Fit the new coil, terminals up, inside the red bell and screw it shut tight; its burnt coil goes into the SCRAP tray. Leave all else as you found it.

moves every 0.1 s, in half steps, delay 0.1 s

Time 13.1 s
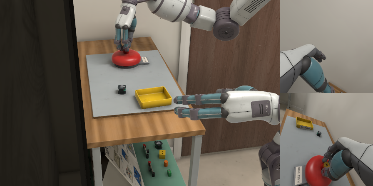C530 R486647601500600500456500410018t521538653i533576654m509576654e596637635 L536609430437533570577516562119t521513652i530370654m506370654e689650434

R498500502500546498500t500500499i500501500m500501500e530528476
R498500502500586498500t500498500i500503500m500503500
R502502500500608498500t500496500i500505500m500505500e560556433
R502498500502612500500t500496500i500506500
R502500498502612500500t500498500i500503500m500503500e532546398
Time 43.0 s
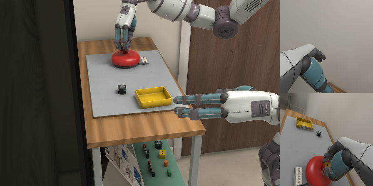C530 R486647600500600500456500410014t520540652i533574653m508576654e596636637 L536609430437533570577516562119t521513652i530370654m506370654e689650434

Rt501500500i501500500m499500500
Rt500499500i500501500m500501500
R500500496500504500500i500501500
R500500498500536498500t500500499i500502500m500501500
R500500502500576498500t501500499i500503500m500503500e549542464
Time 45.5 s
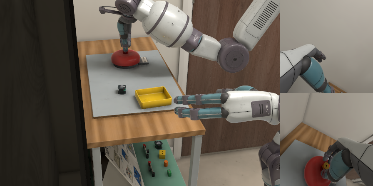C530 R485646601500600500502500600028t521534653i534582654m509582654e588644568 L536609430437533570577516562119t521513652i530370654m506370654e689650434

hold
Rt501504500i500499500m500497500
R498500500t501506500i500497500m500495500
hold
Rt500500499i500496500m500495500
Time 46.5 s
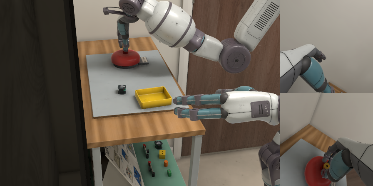C530 R485647601501600501478500598020t521536653i534577654m509575655e590646571 L535610430437533570577516562119t521513652i530370654m506370654e689650434

R502498502498390502500t502528490i498489496m499488494
R502500504498388504500t501529489i498490496m499486493
R502500504498388504500t500529489i498490496m499485493
R502498504498388504500t500532488i498488496m499484493
R500498504496390502500t500530488m500484493
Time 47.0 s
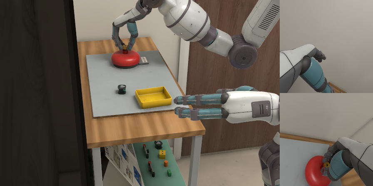C530 R486647600501600502405500531013t524540652i533574653m508574654e606653597 L536609429437532570577516562119t521513652i530370654m506370654e689650434

R500498502496390502500t499528489i499489496m500485493
R500500502496388502500t498525491i499490497m500486494
R500500500496388502500t498523492i499491497m500488495
R500498500496396502500t497521493i498493498e456450575
R500498500496434502500t498519494i498494498m500490496
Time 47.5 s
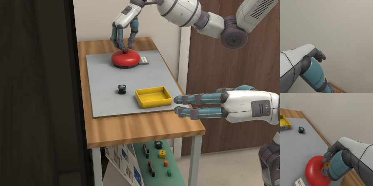C530 R486647600500600502430501428013t522540653i534573653m509575654e601641631 L536609430437533570577516562119t521513652i530370654m506370654e689650434

R500500500496476500500t498518494i499495498
Rt498517494i499496498m500491496
Rt498516495i499496499
Rt498512497i499497499m500492497
Rt500504499i500499500m500497499
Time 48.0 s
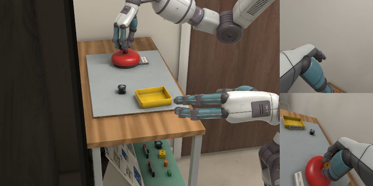C530 R486647600500600500438500421014t521540653i533574653m509575655e600640633 L536609430437533570577516562119t521513652i530370654m506370654e689650434

R500500498t501500500i501500500m499500500
R500500498500502500500t501500500i500501500
R500500498500508500500t500500499m500501500
R500500500500544498500t500500499i500502500
R498500502500582498500t500498500i500503500m500503500e540540449
R500500502500600500500t500496500i500505500m500505500
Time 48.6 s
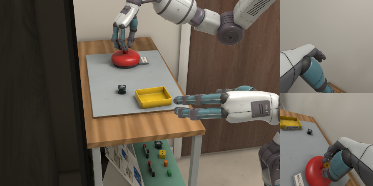C530 R486647600500600500428500431019t522537653i534575654m509577655e602641631 L535609430437533570577516562119t521513652i530370654m506370654e689650434

R500498502500602500500e529544410
R498498502502604498500t500499500i500502500
R498500500502604498500m500502499
R498498500504604500500i500501501
R500500500504604498500i500502501
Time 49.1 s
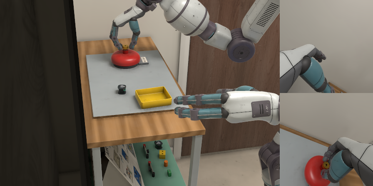C530 R485647600501600498402501518026t522534653i534580654m509582655e607652606 L536609430437533570577516562119t521513652i530370654m506370654e689650434

R498500498504604498500
R498498498504604498500t500499500
R498498498504602496500
R498500498502602496500e433460416
R498500500502600496500e429452416
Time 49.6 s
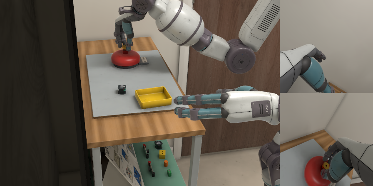C530 R485646601499600498459501591028t522534653i534582655m509583654e596649577 L536609430437533570577516562119t521513652i530370654m506370654e689650434

R498498502504594496500e429438382
R498500498504562496500e450448398
R501498492502524496500
R502502500502506498500
hold
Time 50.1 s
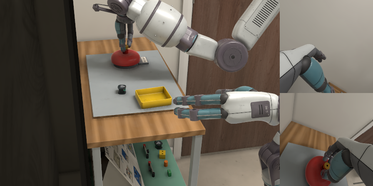C530 R485646601500600499523501597029t521533653i534582655m509583654e583638555 L535610429437533570577516562119t521513652i530370654m506370654e689650434

hold
Ri500499500
R500500498t500504500i500496500m501496500
R502500500500498500500i500495500
Ri500495500m500496500
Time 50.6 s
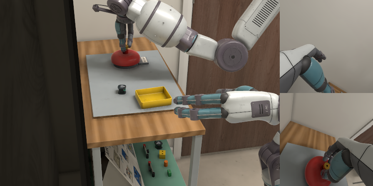C530 R485646601500600500523500597027t522534653i534580655m509582654e583638555 L536610430437533570577516562119t521513652i530370654m506370654e689650434

Rt500503500i500496500m500496500
R500500500500492500500t500498500m500496500e505508514
R500500502500458500500t500502500m500499500e530536571
R502500504500420500500t501515496i499493498m499495498e559558617
R502500502500400502500t503528491i498487495m499489495e571556618
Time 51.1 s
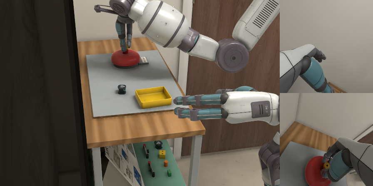C530 R485646601501600500501500600019t522536653i534575655m509576654e589645569 L535610429437533570577516562119t521513652i530370654m506370654e689650434

R502500502498392504500t503535486i497485493m499486493
R504498502498388504500t502532487i498487494m499488494
R504498504498388504500t501532488i498486495m499487494e561524611
R504498504498390504500t500530489
R502498506498390504500t500528490i497486496m500487495
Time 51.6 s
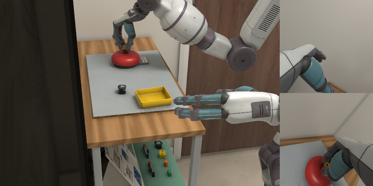C530 R485647600501600501422500562013t524540652i534572653m508575653e603652591 L536610429437532570577516562119t521513652i530370654m506370654e689650434

R502498504498388502500t500525491i497487496m500488496
R502498504496388502500t500522492i497490496m500490496
R502500504496388502500t499518494i497491496m500492496
R502500502496390502500t499515496i498492497m500493497e470452596
R500500502496390502500t500513496
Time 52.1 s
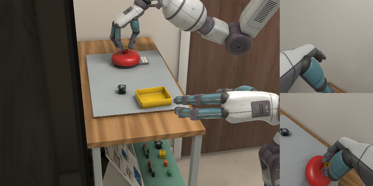C530 R486647600500600502407501464013t522540652i534572654m508576654e607647623 L536609430437533570577516562119t521513652i530370654m506370654e689650434

R500500500496392500500t501514496m500491497e439442559
R500500500496426500500i498493498
R500498500496470500500t502516495
R500498500498494500500
hold
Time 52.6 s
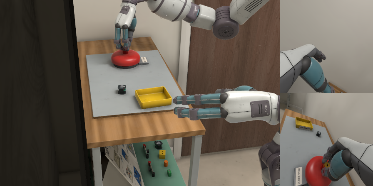C530 R486647600500600500456500410014t521539653i534572654m508575654e596636636 L535610430437533570577516562119t521513652i530370654m506370654e689650434

Rt501514496i499494498m500493497
R500500498t501506499i499497499m500497499
R500500498t500499500i500501500m500501500
hold
R500500500500504500500i500501500m500501500
R498500500500536498500t501500500i500501500m500501500
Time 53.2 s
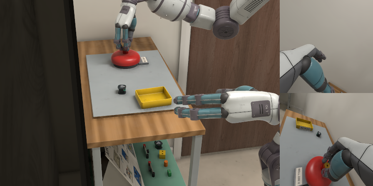C530 R486647600500600500456500410018t521537653i534573654m508577654e596636636 L536609430437533570577516562119t521513652i530370654m506370654e689650434

R498500502500576498500t500499500i500503500m500502500e547542466
R500500502500598498500t500496500i500507500m500504500
R500498502500604500500t500495500i500509500e548552430
R498496502502604500500t501497500i500508500m501503500
R498500502502604500500t501500500i500503500e520540401
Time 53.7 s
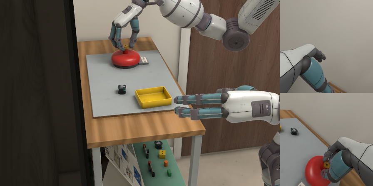C530 R486647600501600499406500465028t521533653i534582654m508581654e606645626 L536609430437533570577516562119t521513652i530370654m506370654e689650434

R498500502502604500500i500499500
R500500500504604498500t500501500
R500498498504602498500
R498498498504602498500
R498500498504604496500
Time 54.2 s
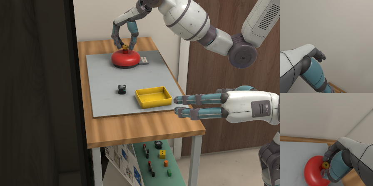C530 R486647601500600498418501557028t522534653i534582654m509582654e606653597 L536609430437533570577516562119t521513652i530370654m506370654e689650434

R498498498504604496500e442474403
R498498498504602496500
R496498498504600496500
R498500498502568496500e449466434
R498500498502528498500
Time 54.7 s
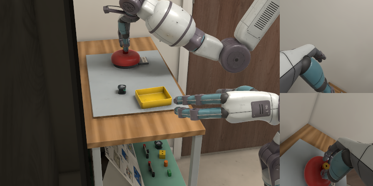C530 R485646601499600499497501600028t521533653i534582654m509582654e590645571 L536610430437533570577516562119t521513652i530370654m506370654e689650434

hold
hold
hold
hold
R500498498t500502500i500498500m500498500
